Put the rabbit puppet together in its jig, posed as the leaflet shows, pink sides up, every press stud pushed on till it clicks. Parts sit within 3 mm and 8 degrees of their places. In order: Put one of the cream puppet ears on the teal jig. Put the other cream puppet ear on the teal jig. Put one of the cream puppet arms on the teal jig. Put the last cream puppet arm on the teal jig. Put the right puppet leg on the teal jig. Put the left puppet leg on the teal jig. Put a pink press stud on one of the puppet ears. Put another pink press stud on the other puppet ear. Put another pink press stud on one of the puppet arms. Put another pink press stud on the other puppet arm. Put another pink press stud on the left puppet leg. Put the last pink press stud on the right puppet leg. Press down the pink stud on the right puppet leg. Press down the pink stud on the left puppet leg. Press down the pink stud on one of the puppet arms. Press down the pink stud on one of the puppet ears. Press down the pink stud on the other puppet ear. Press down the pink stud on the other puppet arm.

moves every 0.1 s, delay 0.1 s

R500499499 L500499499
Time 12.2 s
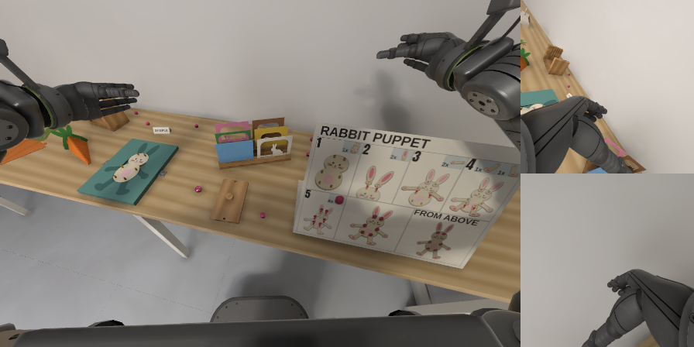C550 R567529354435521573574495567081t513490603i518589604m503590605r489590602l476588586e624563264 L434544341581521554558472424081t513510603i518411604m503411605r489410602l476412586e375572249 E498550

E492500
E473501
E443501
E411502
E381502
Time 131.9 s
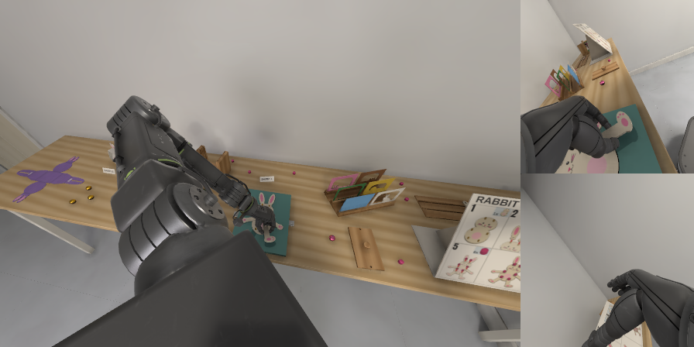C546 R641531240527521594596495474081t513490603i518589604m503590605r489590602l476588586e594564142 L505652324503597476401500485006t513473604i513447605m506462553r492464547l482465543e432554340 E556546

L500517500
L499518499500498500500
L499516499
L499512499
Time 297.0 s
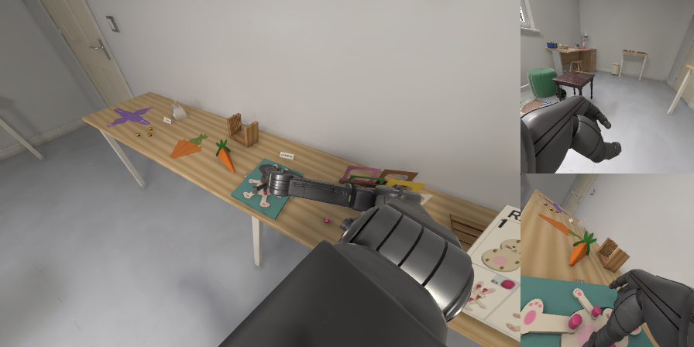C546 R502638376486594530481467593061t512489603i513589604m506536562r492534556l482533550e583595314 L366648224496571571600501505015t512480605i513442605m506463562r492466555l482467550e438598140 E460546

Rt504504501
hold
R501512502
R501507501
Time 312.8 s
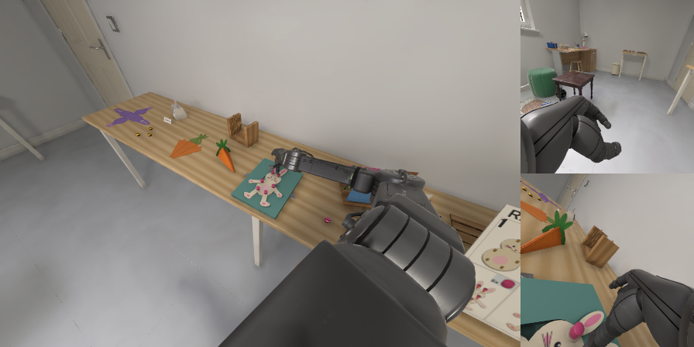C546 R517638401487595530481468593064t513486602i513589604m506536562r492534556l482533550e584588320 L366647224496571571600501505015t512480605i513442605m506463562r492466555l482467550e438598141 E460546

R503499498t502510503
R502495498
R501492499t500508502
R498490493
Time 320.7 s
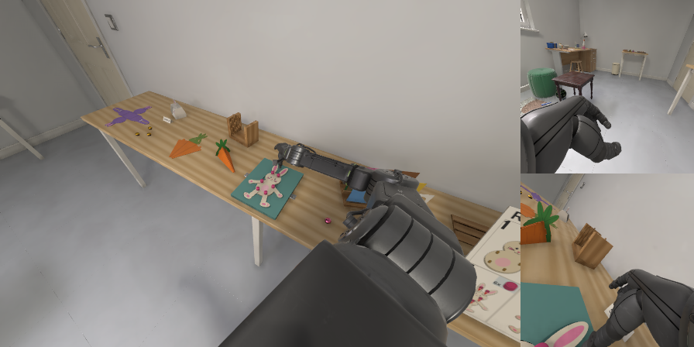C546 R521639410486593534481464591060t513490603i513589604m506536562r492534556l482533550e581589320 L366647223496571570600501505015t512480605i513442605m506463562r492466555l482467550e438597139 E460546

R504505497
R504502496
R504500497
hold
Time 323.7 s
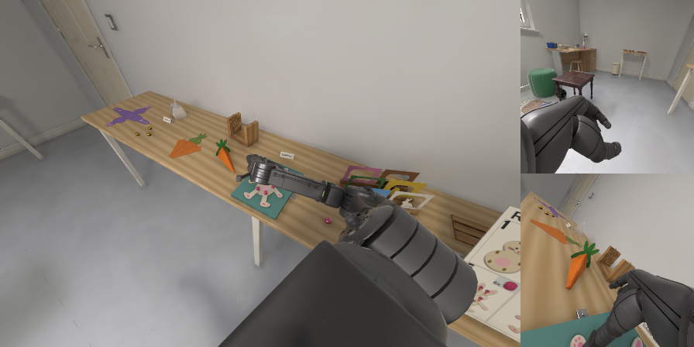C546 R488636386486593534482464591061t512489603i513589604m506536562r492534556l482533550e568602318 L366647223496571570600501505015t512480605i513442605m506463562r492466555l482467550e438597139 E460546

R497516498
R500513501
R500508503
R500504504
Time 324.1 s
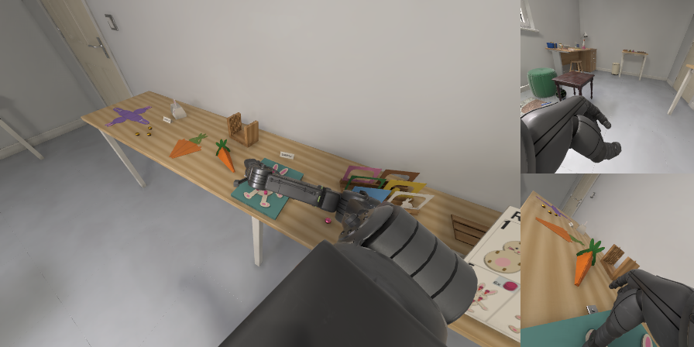C546 R487641386486593534481464591061t512489603i513589604m506536562r492534556l482533550e566605316 L366647223496571570600501505015t512480605i513442605m506463562r492466555l482467550e438597139 E460546

R500500505
R500500506
Rt501501501
R501499502
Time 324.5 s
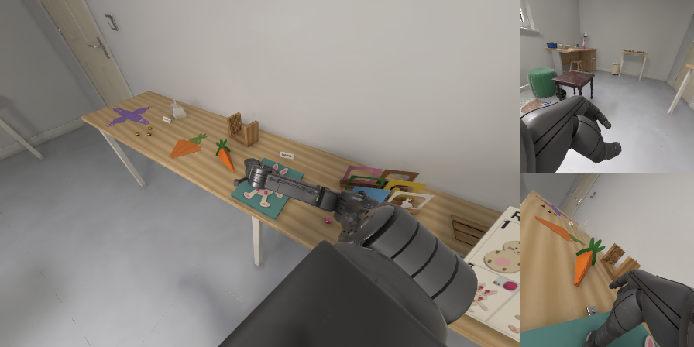C546 R486641388486593534482464591062t512488603i513589604m506536562r492534556l482533550e565605317 L366647223496571570600501505015t512480605i513442605m506463562r492466555l482467550e438597139 E460546

R501498499t501502501
R500496498
R500490498
R500485498
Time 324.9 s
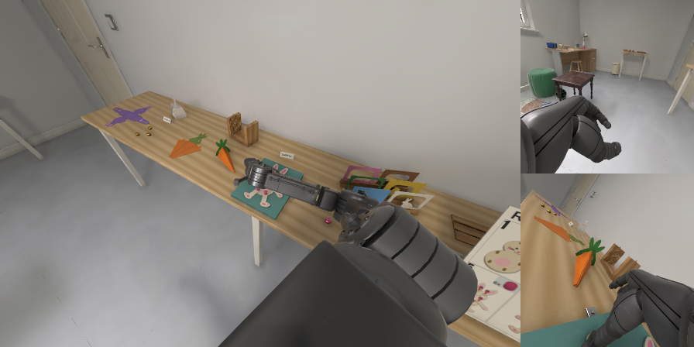C546 R486641387486593534481464591061t513490603i513589604m506536562r492534556l482533550e565605317 L366647223496571570600501505015t512480605i513442605m506463562r492466555l482467550e438597139 E460546

R501482498e504492506
R501483498t499500500
R501488499
hold
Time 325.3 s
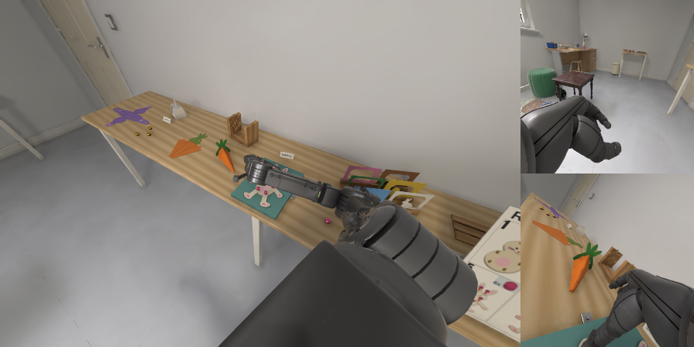C546 R486636387486593534481464591060t513490603i513589604m506536562r492534556l482533550e566603318 L366647223496571570600501505015t512480605i513442605m506463562r492466555l482467550e438597139 E460546

hold
hold
hold
R504500489
R507500478
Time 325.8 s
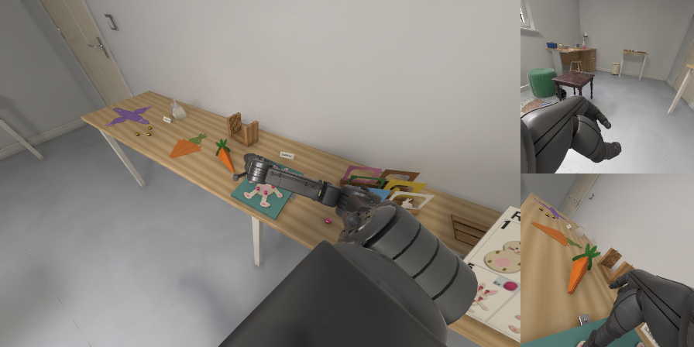C546 R486635387486593534482464591060t512490603i513589604m506536562r492534556l482533550e566603319 L366647223496571570600501505015t512480605i513442605m506463562r492466555l482467550e438597139 E460546

R511500466
R513500460
R513502461
R511504466
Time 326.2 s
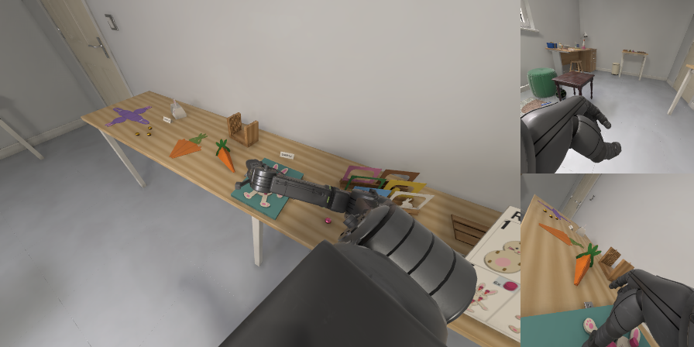C546 R489635377486593534482463591060t512490603i513589604m506536562r492534556l482533550e571603315 L366647223496571570600501504015t512480605i513442605m506463562r492466555l482467550e438597139 E460546

R508510477
R504514487e505501494
R502516495
R500515498
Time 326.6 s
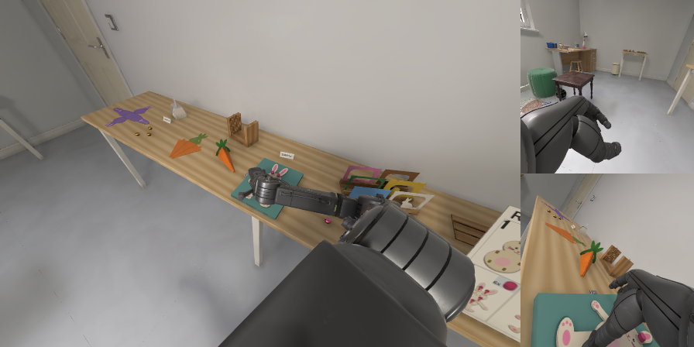C546 R492638370486593534482464591060t512490603i513589604m506536562r492534556l482533550e575603312 L366647223496571570600501504015t512480605i513442605m506463562r492466555l482467550e438597139 E460546

R498510501
R497505502
R496501503
R496500503
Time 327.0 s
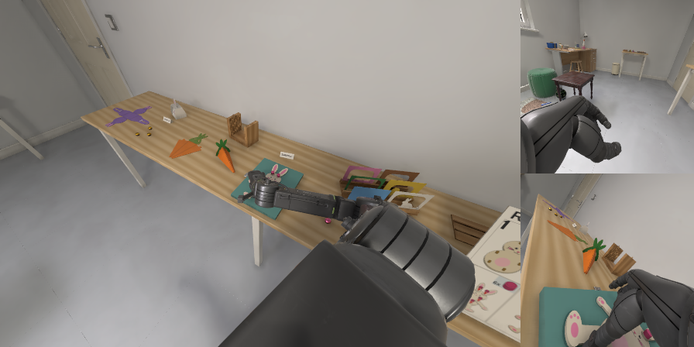C546 R491641370486593534482464591060t512490603i513589604m506536562r492534556l482533550e575604311 L366647223496571570600501505015t512480605i513442605m506463562r492466555l482467550e438597139 E460546

R497500502t501500500
hold
R500498499
R501496498
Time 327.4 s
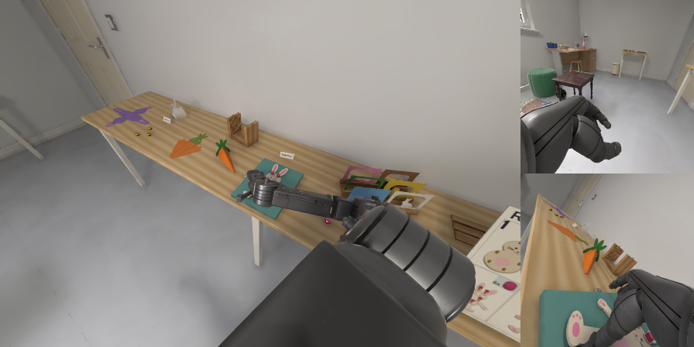C546 R490641371486593534481464591061t512489603i513589604m506536562r492534556l482533550e573605311 L366647223496571570600501505015t512480605i513442605m506463562r492466555l482467550e438597139 E460546

R502490498
R502485498
R502483499
R501484499
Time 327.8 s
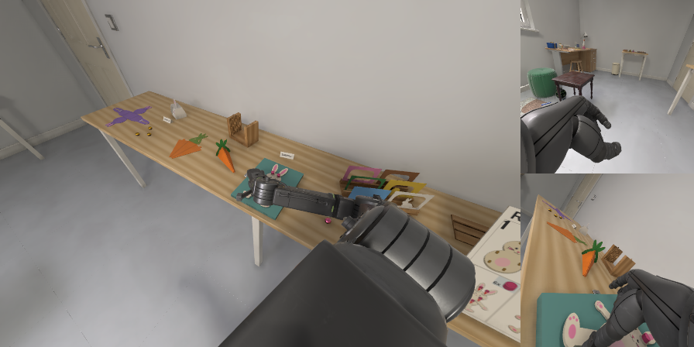C546 R490638370486593534481464591061t513490603i513589604m506536562r492534556l482533550e574604312 L366647223496571570600501505015t512480605i513442605m506463562r492466555l482467550e438597139 E460546

R501489499
R500493499
hold
hold
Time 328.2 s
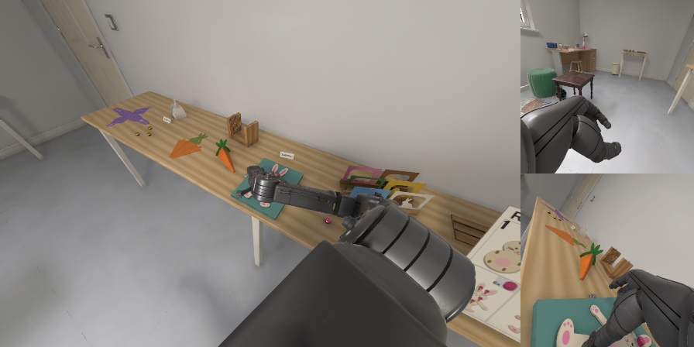C546 R490635370486593534482464591061t513490603i513589604m506536562r492534556l482533550e575603313 L366647223496571570600501505015t512480605i513442605m506463562r492466555l482467550e438597139 E460546

hold
R512500500
R523500500
R536500499
R543500499e538465497
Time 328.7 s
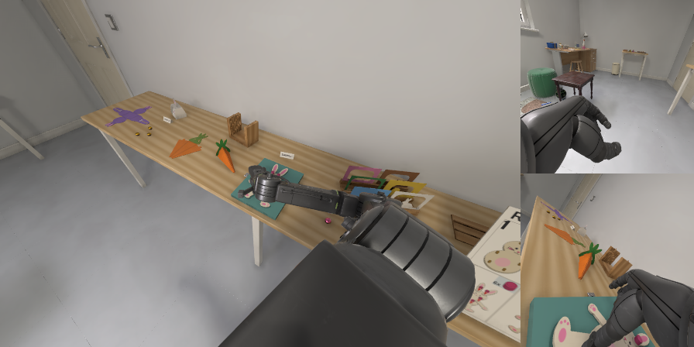C546 R493635370486593534481464591061t513490603i513589604m506536562r492534556l482533550e577601312 L366647223496571570600501504015t512480605i513442605m506463562r492466555l482467550e438597139 E460546

R547500498e539457498
R545501498
R534505499
R522510499
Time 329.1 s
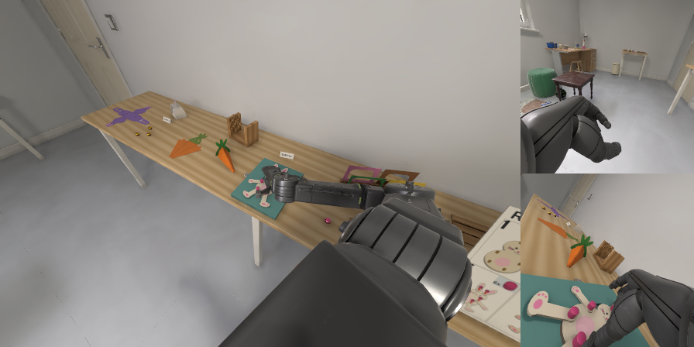C546 R507635370486593534482464591061t513490603i513589604m506536562r492534556l482533550e589589311 L366647223496571570600501504015t512480605i513442605m506463562r492466555l482467550e438597139 E460546

R511515499
R506517500
R503514500
R504509501
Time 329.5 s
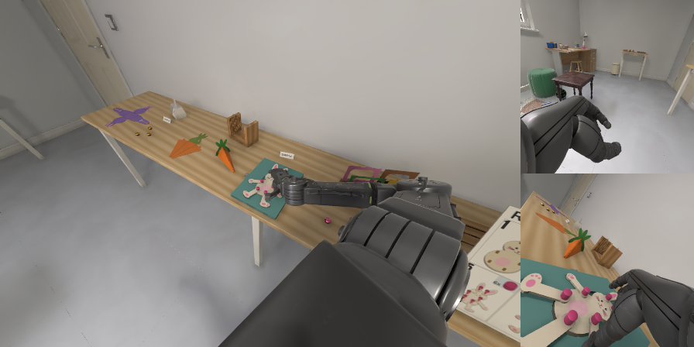C546 R513639370485593534481464591061t513490603i513589604m506536562r492534556l482533550e593586310 L366647223496571570600501504015t512480605i513442605m506463562r492466555l482467550e438597139 E460546

R504504501
R505501502
R504500501t499500500
hold
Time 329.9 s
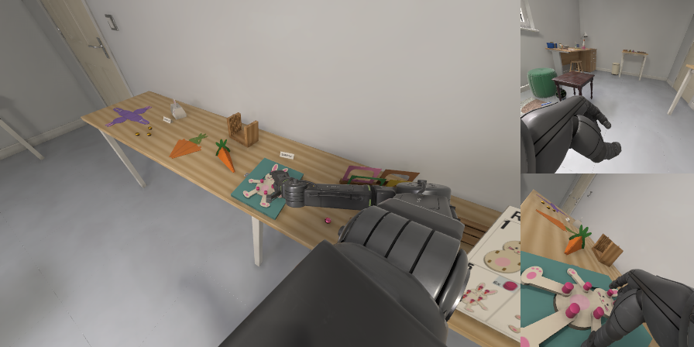C546 R514641370486593534481464591061t514489603i513589604m506536562r492534556l482533550e593587309 L366647223496571570600501505015t512480605i513442605m506463562r492466555l482467550e438597139 E460546

R501499500
R499496499
R498490498t499500500
R499485498
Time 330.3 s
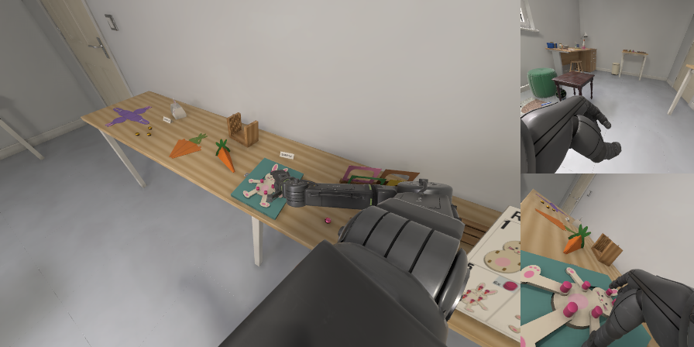C546 R514641370486593534481464591061t513489603i513589604m506536562r492534556l482533550e593586309 L366647223496571570600501505015t512480605i513442605m506463562r492466555l482467550e438597139 E460546

R499483499
R500484499
R500489499
R500493499
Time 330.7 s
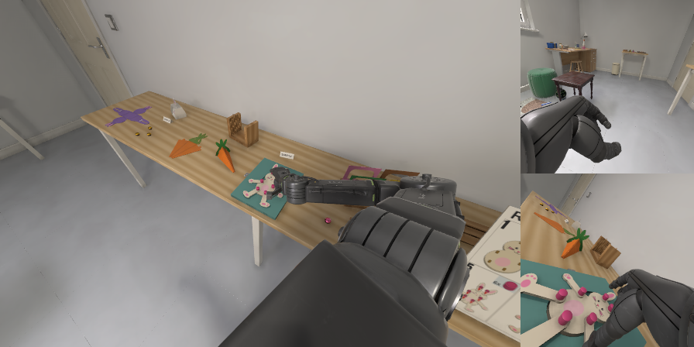C546 R514636370486593534482464591061t512489603i513589604m506536562r492534556l482533550e594583310 L366647223496571570600501505015t512480605i513442605m506463562r492466555l482467550e438597139 E460546

hold
hold
hold
R502500510e498495505
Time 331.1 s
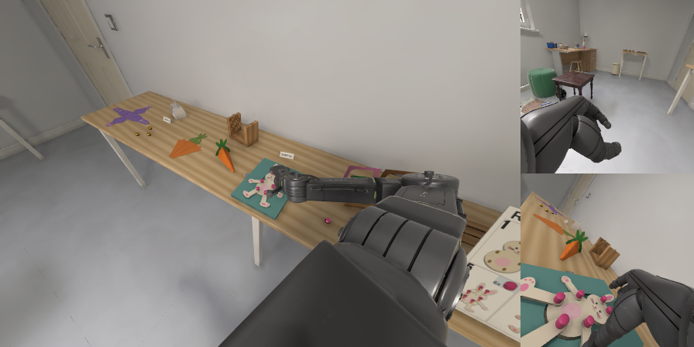C546 R514635370486593534481464591061t512489603i513589604m506536562r492534556l482533550e594581311 L366647223496571570600501505015t512480605i513442605m506463562r492466555l482467550e438597139 E460546

R505500522e497495507
R507500535e495496509
R509500542
R509499547
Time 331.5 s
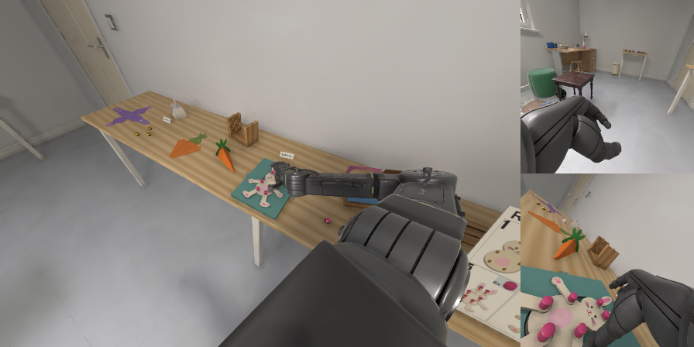C546 R515635377486593534481464591061t512489603i513589604m506536562r492534556l482533550e593580313 L366647223496571570600501505015t512480605i513442605m506463562r492466555l482467550e438597139 E460546

R509499548
R509499548
R509499549
R509499548
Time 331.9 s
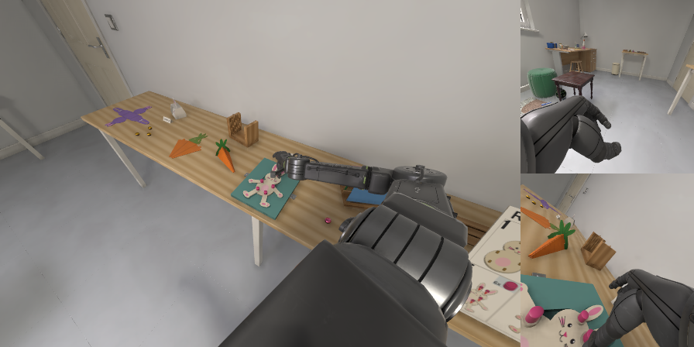C546 R518635393486593534481464591061t512489603i513589604m506536562r492534556l482533550e590581316 L366647223496571570600501505015t512480605i513442605m506463562r492466555l482467550e438597139 E460546

R509500546
R507503537
R505508525
R503514513
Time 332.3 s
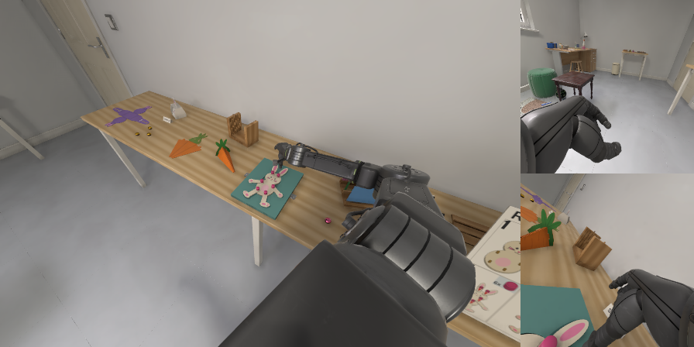C546 R520635407486593534481464591061t512489603i513589604m506536562r492534556l482533550e584584319 L366647223496571570600501505015t512480605i513442605m506463562r492466555l482467550e438597139 E460546

R502516505
R502514500
R503509498
R504504497
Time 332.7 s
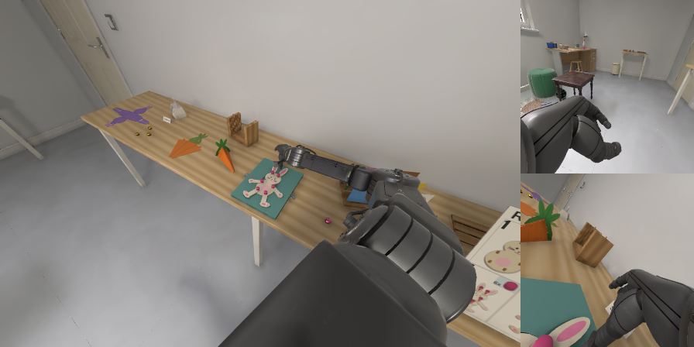C546 R521640409486593534481464591061t512489603i513589604m506536562r492534556l482533550e581588320 L366647223496571570600501505015t512480605i513442605m506463562r492466555l482467550e438597139 E460546

R505501497
R504500497
hold
R500498499
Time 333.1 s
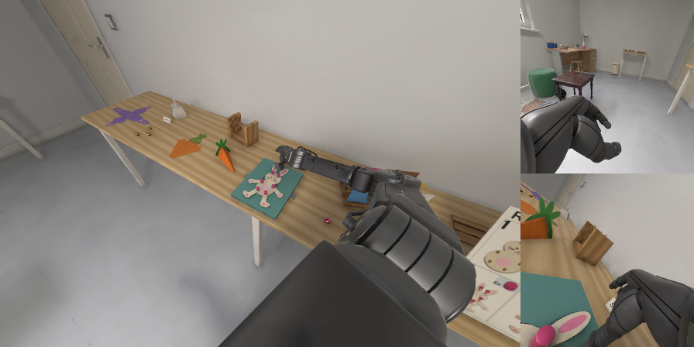C546 R522641409486593534481464591060t512490603i513589604m506536562r492534556l482533550e582588319 L366647223496571570600501505015t512480605i513442605m506463562r492466555l482467550e438597139 E460546

R499495501
R498489501t501500500
R499484500
R500482499
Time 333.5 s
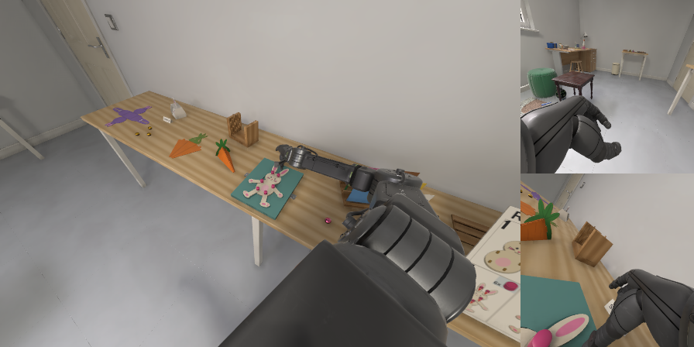C546 R522639409486593534481464591060t513490603i513589604m506536562r492534556l482533550e582588319 L366647223496571570600501505015t512480605i513442605m506463562r492466555l482467550e438597139 E460546

R500484499
R500488499t499500500
hold
hold
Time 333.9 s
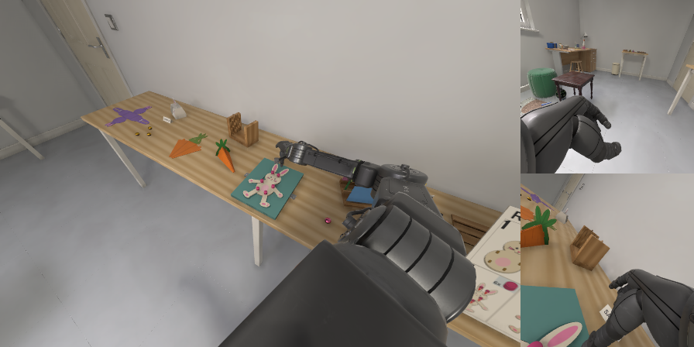C546 R522635409486593534481464591060t513490603i513589604m506536562r492534556l482533550e584584320 L366647223496571570600501505015t512480605i513442605m506463562r492466555l482467550e438597139 E460546

hold
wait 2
R501494492498499502500 Lt500503500i500497500
R502488483495498505500e515475499 Lt500508500i500491500
R504479469492496509500e525450499 Lt500513500i500486500
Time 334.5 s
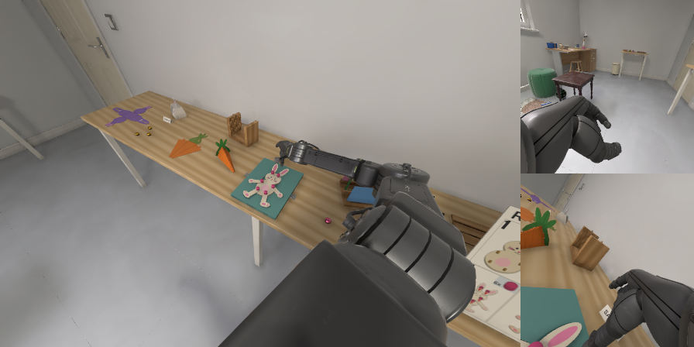C546 R522634408485593533481464592060t512490603i513589604m506536562r492534556l482533550e584584320 L366647223496571570600501505017t512481605i513441605m506463562r492466555l482467550e438597139 E460546

R506472459489495513500e526421502 Lt500517500i500484500
R502469454488494514500e513393510 Lt500518500i500483500
R498470453487493514500e500393510 Lt500518499i500483499
R498473453486493513500e495410502 Lt500513498i500488498
